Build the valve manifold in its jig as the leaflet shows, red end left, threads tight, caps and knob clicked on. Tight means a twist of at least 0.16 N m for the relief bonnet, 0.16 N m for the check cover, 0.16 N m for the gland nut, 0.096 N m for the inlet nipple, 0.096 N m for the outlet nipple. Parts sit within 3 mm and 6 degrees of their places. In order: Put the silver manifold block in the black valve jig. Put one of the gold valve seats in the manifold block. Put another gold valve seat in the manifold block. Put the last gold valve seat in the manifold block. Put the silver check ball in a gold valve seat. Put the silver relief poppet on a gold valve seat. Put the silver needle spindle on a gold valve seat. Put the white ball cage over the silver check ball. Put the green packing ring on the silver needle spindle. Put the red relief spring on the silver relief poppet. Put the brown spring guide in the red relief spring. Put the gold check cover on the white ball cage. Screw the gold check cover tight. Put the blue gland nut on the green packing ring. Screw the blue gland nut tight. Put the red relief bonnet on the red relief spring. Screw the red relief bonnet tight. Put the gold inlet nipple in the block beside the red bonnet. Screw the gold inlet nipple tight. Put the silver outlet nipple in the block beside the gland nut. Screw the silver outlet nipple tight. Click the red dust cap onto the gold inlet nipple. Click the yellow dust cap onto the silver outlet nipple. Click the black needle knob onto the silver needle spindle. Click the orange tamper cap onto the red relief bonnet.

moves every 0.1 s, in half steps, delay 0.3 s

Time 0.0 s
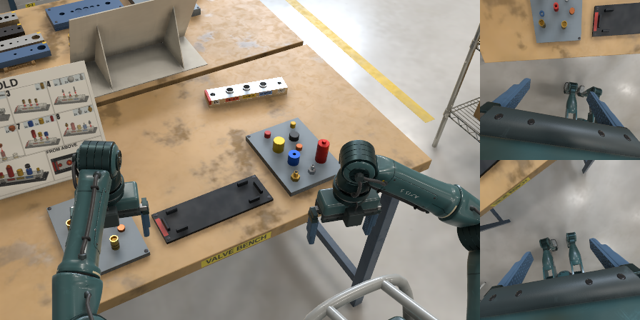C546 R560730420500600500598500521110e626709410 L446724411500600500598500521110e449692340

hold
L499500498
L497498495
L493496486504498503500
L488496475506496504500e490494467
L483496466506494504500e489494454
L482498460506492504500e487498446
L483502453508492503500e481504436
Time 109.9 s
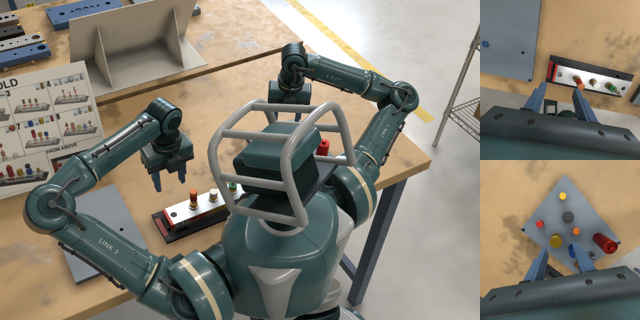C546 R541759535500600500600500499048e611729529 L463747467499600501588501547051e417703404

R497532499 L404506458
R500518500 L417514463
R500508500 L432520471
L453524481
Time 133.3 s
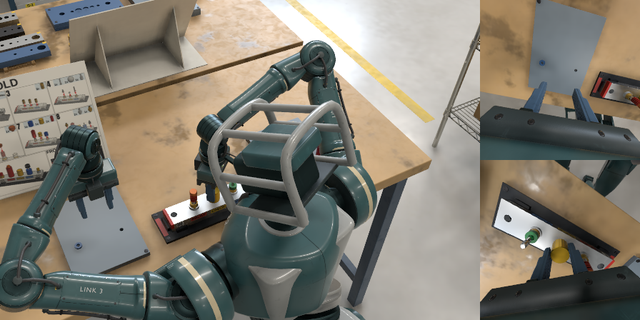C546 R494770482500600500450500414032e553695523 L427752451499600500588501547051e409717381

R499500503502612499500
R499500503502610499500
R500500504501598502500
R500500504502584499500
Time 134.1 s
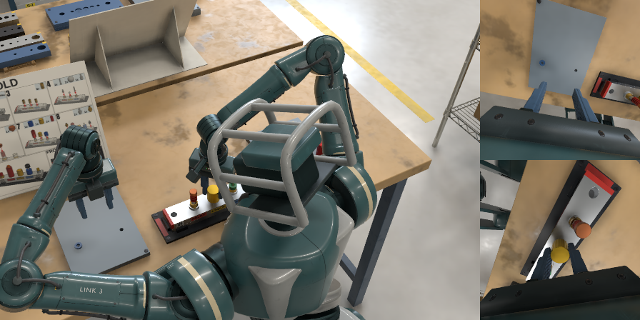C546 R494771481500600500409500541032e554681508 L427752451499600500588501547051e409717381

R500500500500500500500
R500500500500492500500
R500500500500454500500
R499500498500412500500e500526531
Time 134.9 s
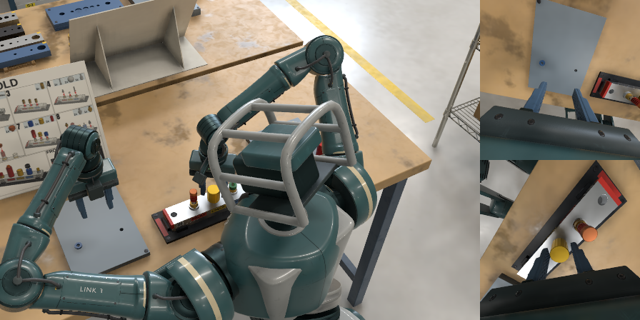C546 R494770482500600500400500491042e554685514 L427752451499600500588501547051e410718381

R501502497500388500500
R501500497500390500500e493532526
R500500500500390500500
R500500500500388500500
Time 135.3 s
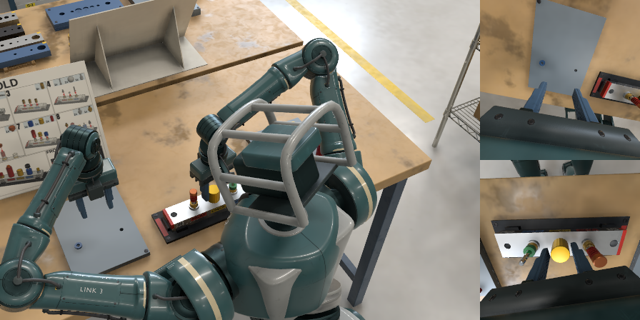C546 R494771482500600500448500415042e553694522 L427752451499600500588501547051e410718381

R500500500500388500500e492534520
R500500500500390500500
R500500500500390500500
R500500500500390500500e494530514
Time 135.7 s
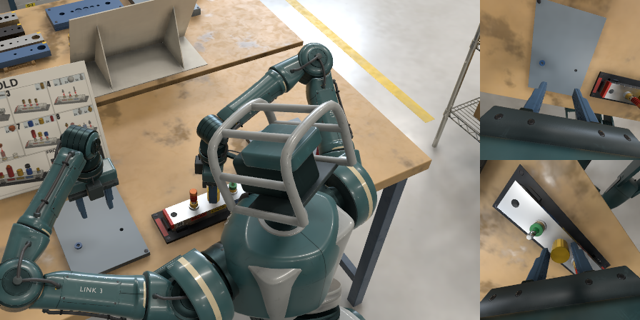C546 R494771482500600500517500401042e551701527 L427752451499600500588501547051e409717381

R500500500500390500500
R499500498500388500500
R500502500499388498500e490530512
R500502500500390500500
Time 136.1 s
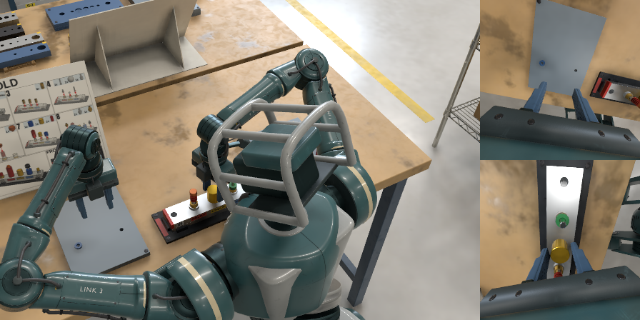C546 R494770482499600500584501446042e550708531 L427752451499600500588501547051e410718381

R500500500500390500500
R500500500500388500500
R500500500500388500500e492524506
R499500498500390500500
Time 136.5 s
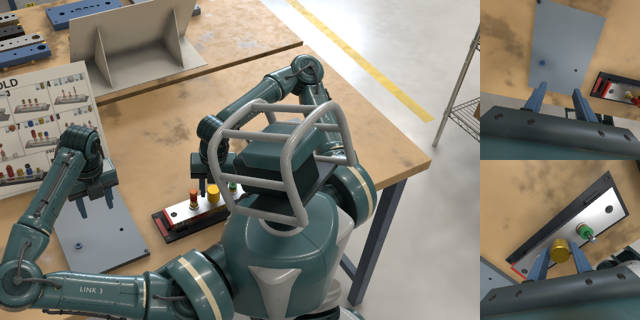C546 R494771482500600500597500525042e548715533 L427752451499600500588501547051e410718381

R499500498500390500500
R500500500500388500500e490524503
R500500500500388500500
R500500500500390500500
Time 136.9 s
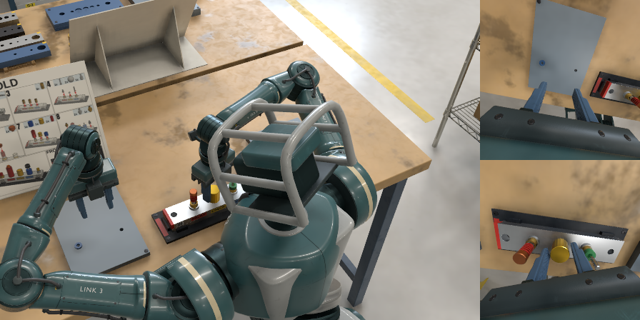C546 R493770482500600500547500588042e546721535 L427752451499600500588501547051e410717381

R500500500500390500500e492522502
R500500500500396500500
R500500500500434500500
hold
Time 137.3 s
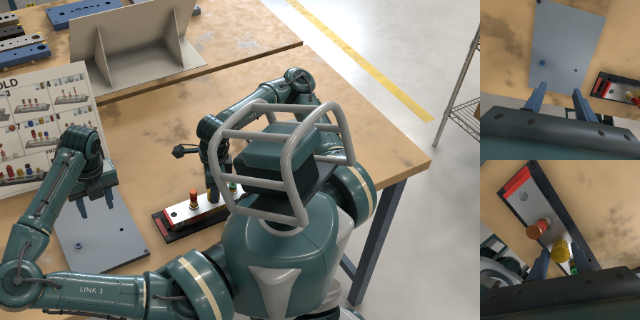C546 R494770482500600500458500591042e545726535 L427752451499600500588501547051e410718381

hold
R502502499502500499460
R500500500500500500460
R500500500500500500464
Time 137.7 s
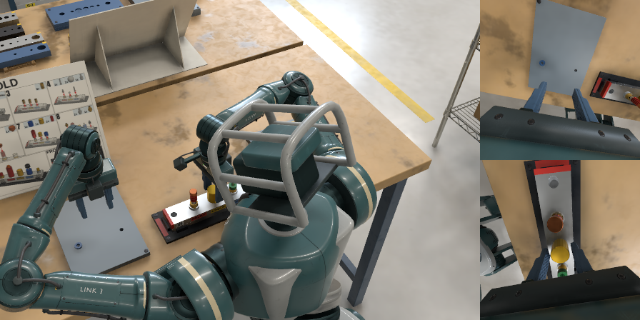C546 R494770482500600500441500581042e544728536 L427752451499600500588501547051e410718381

hold
hold
hold
hold
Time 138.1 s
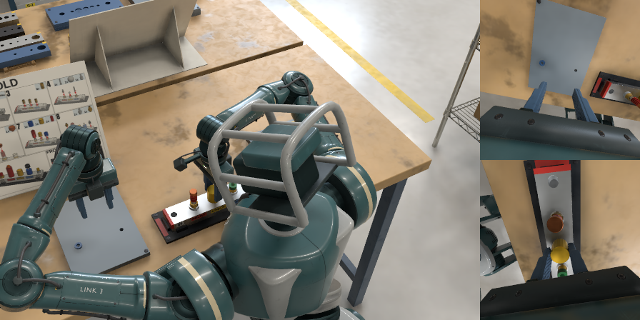C546 R494771482500600500441500580032e544728535 L427752451499600500588501547051e410718381

hold
R500500500500546500500
R500500500500594500500e508476498
R500500500500612500500
R500500500500612500500
R500500500500612500500
R500500500500612500500e507470492
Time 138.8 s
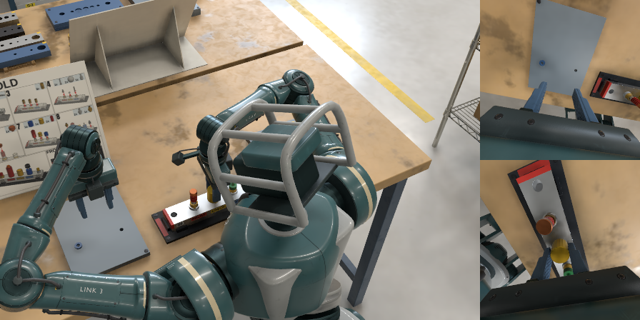C546 R494771482500600500491500600032e545725535 L427752451499600500588501547051e410717381

R500500500500612500500
R500500500500612500500
R500500500502612499500e507470492
R500500500502612499500
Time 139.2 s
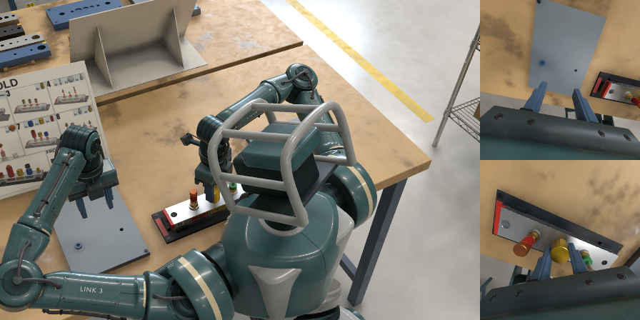C546 R494771482500600500560500580032e547719534 L427752451499600500588501547051e410718381

R500500500500612500500
R500500500500612500500e508468489
R500500500502612499500
R500500500500612500500
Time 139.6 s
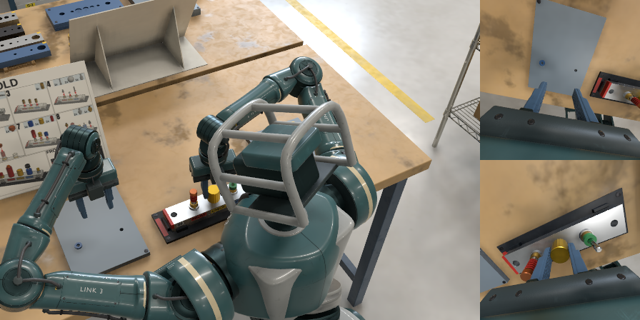C546 R494771482499600500600501509032e549714532 L427752451499600500588501547051e410718381

R500500500500612500500e508468485
R500500500500612500500
R500500500500612500500
R500500500500612500500e506466481
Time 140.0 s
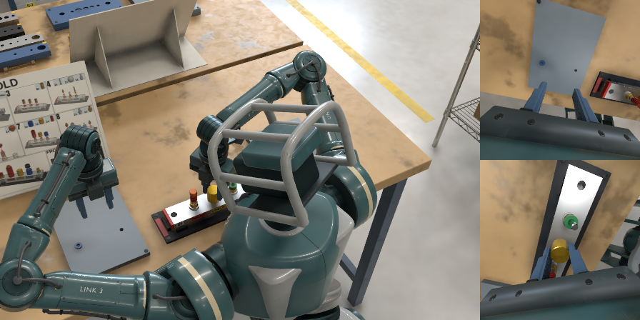C546 R494771482500600500566501425032e550706530 L427752451499600500588501547051e409718381

R500500500500612500500
R501500502500612500500
R501500502500612500500e507462474
R501500502500612500500
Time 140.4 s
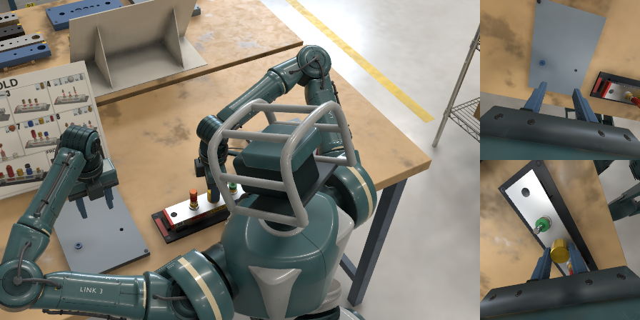C546 R494771482500600500489500401032e552699526 L427752451499600500588501547051e410717381

R501500502500612500500
R501500502500612500500
R499500503500612500500e506460459
R499500503500610500500
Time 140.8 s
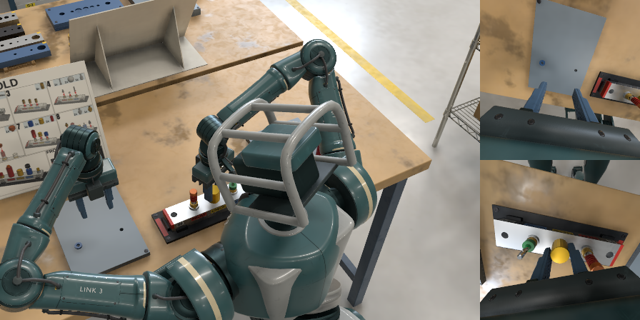C546 R494771482500600500426500433032e553692520 L427752451499600500588501547051e409717381

R499500503501598502500
R499500503503584501500
R499500503502556499500
R499500503500530500514
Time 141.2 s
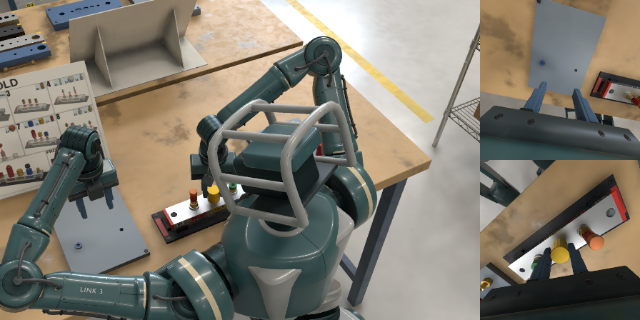C546 R494771481500600500400500509032e554684512 L427752451499600500588501547051e410718381

R499500503501512502510
hold
R502498499502500499500
R500498500502492499500
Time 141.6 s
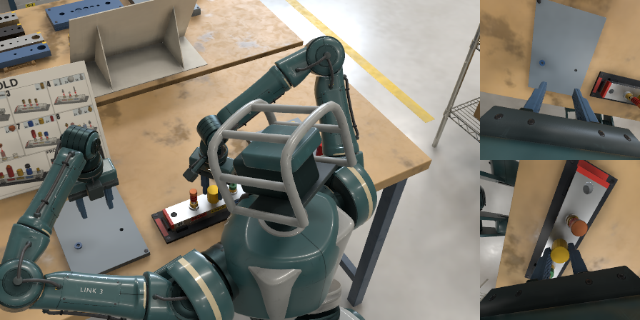C546 R493771482500600500410500544039e554681508 L427752451499600500588501547051e410718381

R500500500500454500500
R500502500499414498500
R500502500499396498500
R500500500500394500500
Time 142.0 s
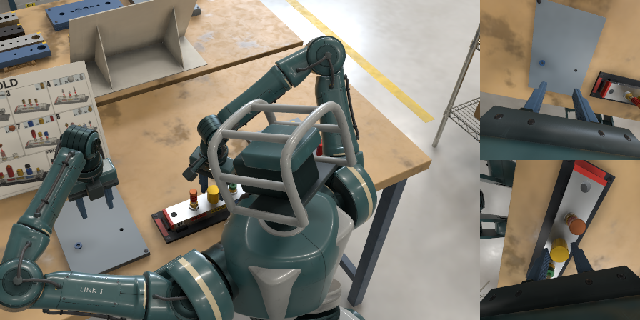C546 R493771482500600501408499538042e554682510 L427752451499600500588501547051e410718381

R500500500500392500500
R500500500500392500500e495534531
R500500500500394500500
R501500497500392500500
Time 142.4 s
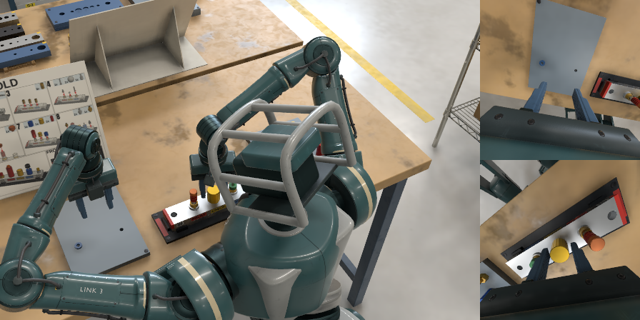C546 R494771482500600500411500454042e553691519 L427752451499600500588501547051e410718381

R501502497500392500500
R500500500500392500500e495530521
R500500500500392500500
R500500500499392498500
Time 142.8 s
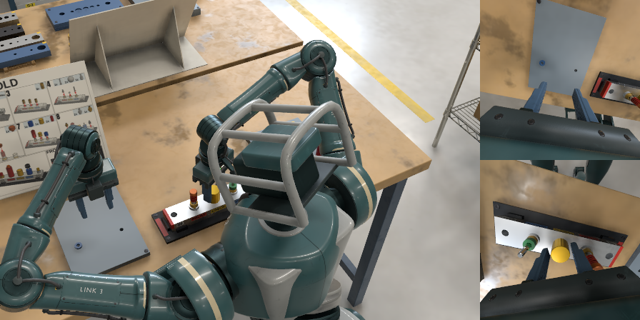C546 R494771482499600500462500407042e552698525 L427752451499600500588501547051e410718381

R500502500499392498500
R498500501500394500500e494528514
R500500500500394500500
R500500500500392500500
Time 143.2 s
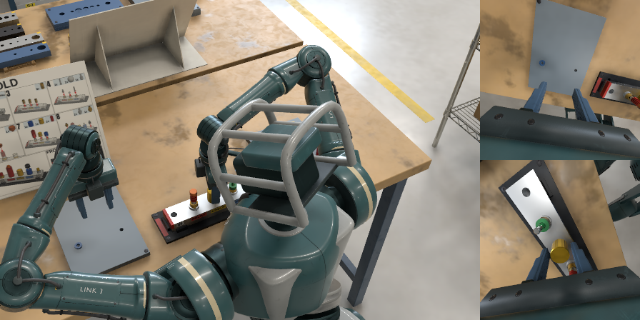C546 R494771482500600500540500409042e550706529 L427752451499600500588501547051e410718381

R500500500500392500500e493530512
R500500500500392500500
R501500497500392500500e493524508
R500500500500392500500
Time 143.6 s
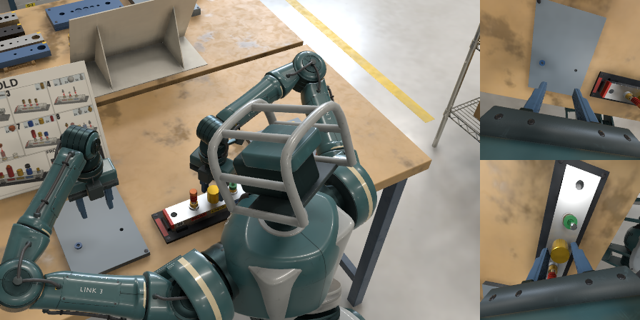C546 R494771482500600500594500465042e549712532 L427752451499600500588501547051e410718381

R500500500500392500500
R500502500499400498500e492524506
R500502500499436498500
hold
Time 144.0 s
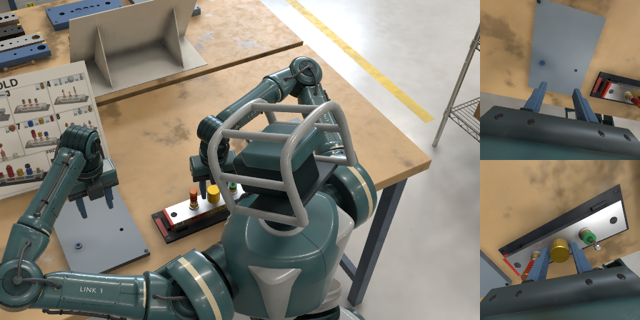C546 R494771482499600500590500544042e547718534 L427752451499600500588501547051e410718381

hold
R500498500500500500460
R500498500500500500460
R500500500501500502464
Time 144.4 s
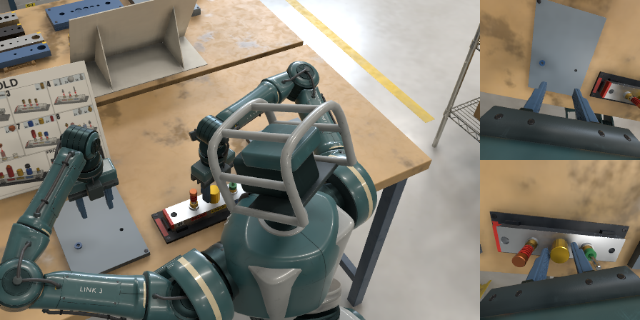C546 R494771482500600500567500574042e547720534 L427752451499600500588501547051e409717381

hold
hold
hold
hold
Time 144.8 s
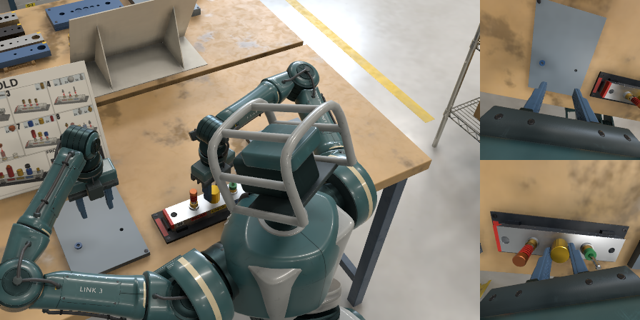C546 R494771482499600500567500574032e547720534 L427752451499600500588501547051e409717381

hold
R500500500500546500500
R500500500500590500500
R500500500500606500500e507472492
R500500500500606500500
R500500500500606500500
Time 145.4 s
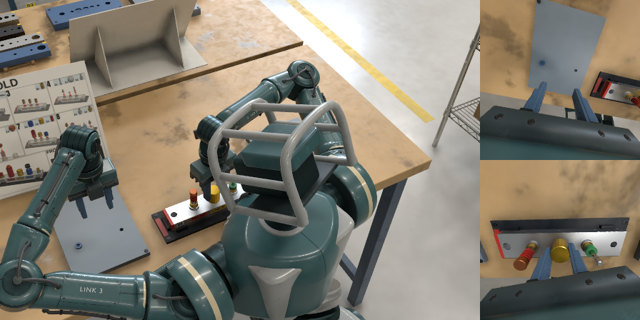C546 R494771482500600500587500549032e547718534 L427752451499600500588501547051e409717381

R500500500500606500500e508470489
R500500500500608500500
R500500500500608500500
R500500500500606500500e506468486
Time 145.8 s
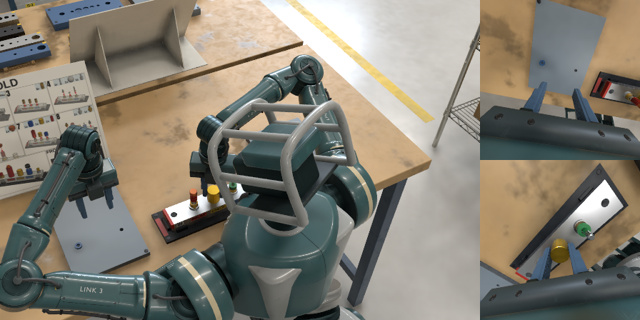C546 R494771482500600500596500473032e549712532 L427752451499600500588501547051e410717381

R500500500500606500500
R500500500500608500500
R500500500500608500500e508468480
R501500502500606500500
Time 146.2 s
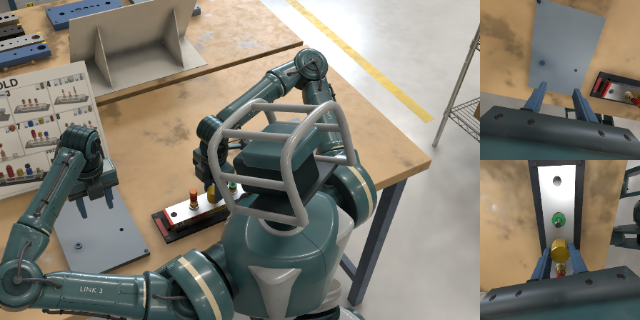C546 R494771482500600500547500412032e550705529 L427752451499600500588501547051e409717381

R501500502500606500500
R501500502500606500500e504464476
R501500502500608500500
R501500502500608500500
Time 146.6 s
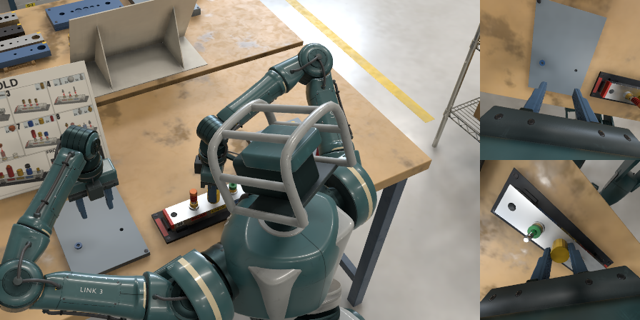C546 R494771482500600500470500405032e552699525 L427752451499600500588501547051e410718381

R501500502500604500500
R501500502500588500500
R501500502500572500500e504472471
R499500503500552500500
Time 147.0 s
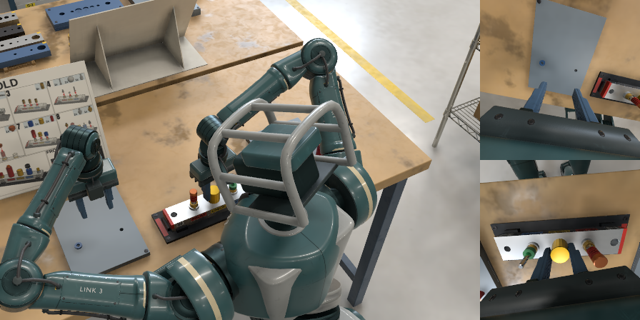C546 R494771482500600500408500461032e553691519 L427752451499600500588501547051e409717381

R501500502500536500500
R500500500500520500500
hold
hold
